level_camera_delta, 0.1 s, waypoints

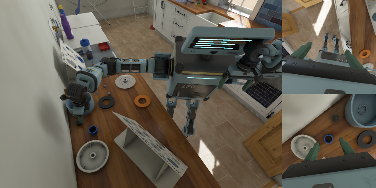R -340 695 475, -17 99 1, -7 -2 100, 66. L 459 523 525, 0 100 0, -100 0 9, 110. Base. Camera 868, -1 73 68, 100 1 0

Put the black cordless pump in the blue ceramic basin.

R431558533497528503500 L500500500 B500500500
